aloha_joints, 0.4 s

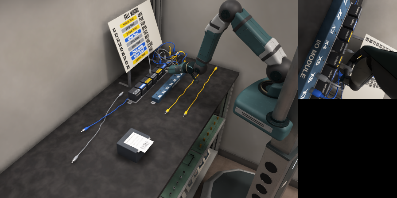R joints -11 48 120 -57 -73, 648 84 103, 77 -44 -46, 49 87 0, 1, tips 18 35 106, 18 57 108, 6 46 62. Torso joints 730. Base. Camera -352 1096 1027, 59 -50 -63, -64 -77 0
[-0.189, 0.839, 2.100, -0.992, -1.273, 0.01, 0.018, 0.035, 0.106, 0.018, 0.057, 0.108, 0.006, 0.046, 0.062, 0.730, 0.000, 0.000, 0.000]

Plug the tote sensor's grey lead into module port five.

[-0.177, 0.933, 2.045, -1.031, -1.274, 0.00, 0.020, 0.042, 0.104, 0.019, 0.049, 0.104, 0.006, 0.046, 0.062, 0.730, 0.000, 0.000, 0.000]
